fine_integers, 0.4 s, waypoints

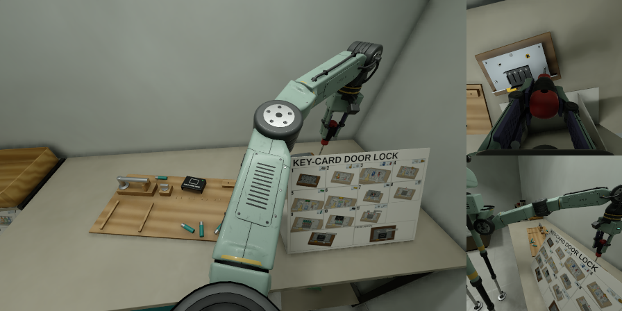R 750 -416 982, 0 0 -100, -19 -98 0, 30. Base. Camera 239 -9 1354, 74 -8 -66, -10 -99 0
75017,-41583,98214,-31260,3070,-30,3042,0,0,0

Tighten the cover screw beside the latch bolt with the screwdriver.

75288,-41192,98008,-26655,16688,-16,2117,1,-39,0
